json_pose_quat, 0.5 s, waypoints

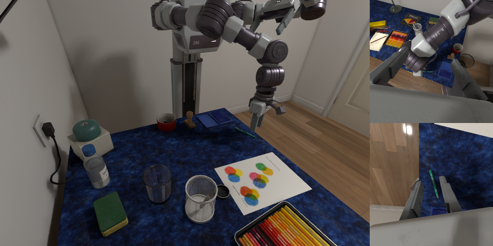R 571 15 796, 0 0 -100, 35 -94 0, 38. L 480 33 1152, 28 -74 -61, -96 -20 -20, 104. Camera 1013 -504 1242, -76 33 -56, 40 92 0
{"right": {"position": [0.571, 0.015, 0.796], "rotation": [0.000, 0.984, 0.177, 0.000], "gripper": 0.038}, "left": {"position": [0.480, 0.033, 1.152], "rotation": [0.201, 0.668, -0.599, 0.393], "gripper": 0.104}}

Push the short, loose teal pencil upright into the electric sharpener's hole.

{"right": {"position": [0.570, 0.013, 0.778], "gripper": 0.016}}
